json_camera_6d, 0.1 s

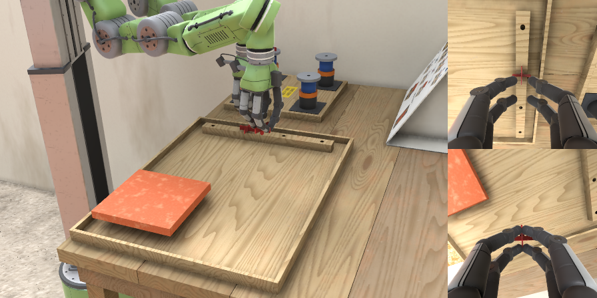R 88 -58 1258, 5 89 46, 69 -36 62, 0, tips 19 -7 145, 18 6 146, -18 7 146, -18 -7 146. L 70 -125 1551, 5 89 46, 41 -43 80, 17, tips 19 17 147, 18 -16 146, -18 -17 146, -18 16 147. Base. Camera 1515, -5 -89 -46
{"right": {"position": [0.088, -0.058, 1.258], "rotation": [-0.718, -0.287, 0.634, 0.694, -0.362, 0.622], "gripper": 0.000, "thumb": [0.019, -0.007, 0.145], "index": [0.018, 0.006, 0.146], "middle": [-0.018, 0.007, 0.146], "ring": [-0.018, -0.007, 0.146]}, "left": {"position": [0.070, -0.125, 1.551], "rotation": [-0.912, -0.148, 0.384, 0.408, -0.433, 0.804], "gripper": 0.017, "thumb": [0.019, 0.017, 0.147], "index": [0.018, -0.016, 0.146], "middle": [-0.018, -0.017, 0.146], "ring": [-0.018, 0.016, 0.147]}, "base": [0.000, 0.000, 0.000]}

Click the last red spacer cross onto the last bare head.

{"right": {"position": [0.087, -0.058, 1.258], "rotation": [-0.718, -0.288, 0.634, 0.694, -0.363, 0.622], "gripper": 0.000, "thumb": [0.019, -0.001, 0.142], "index": [0.018, -0.003, 0.141], "middle": [-0.018, -0.006, 0.140], "ring": [-0.018, 0.006, 0.140]}, "left": {"position": [0.070, -0.111, 1.557], "rotation": [-0.911, -0.144, 0.386, 0.409, -0.431, 0.804], "gripper": 0.017, "thumb": [0.019, 0.016, 0.146], "index": [0.018, -0.016, 0.146], "middle": [-0.018, -0.017, 0.146], "ring": [-0.018, 0.017, 0.146]}, "base": [0.000, 0.000, 0.000]}
